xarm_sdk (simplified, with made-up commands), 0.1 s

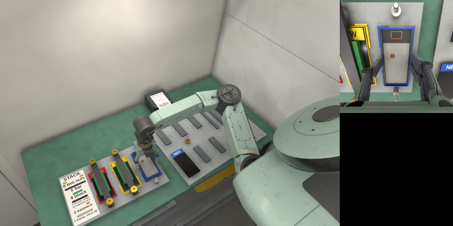R 612 213 40, 0 0 -100, -4 -100 0, 71. Base. Camera 62 479 1021, 56 -39 -73, -53 -84 4
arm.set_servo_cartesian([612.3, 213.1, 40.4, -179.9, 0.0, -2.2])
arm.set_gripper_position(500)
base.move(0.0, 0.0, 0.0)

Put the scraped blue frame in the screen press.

arm.set_servo_cartesian([612.3, 213.1, 29.4, -179.9, -0.1, -2.2])
arm.set_gripper_position(485)
base.move(0.0, -0.1, 0.0)
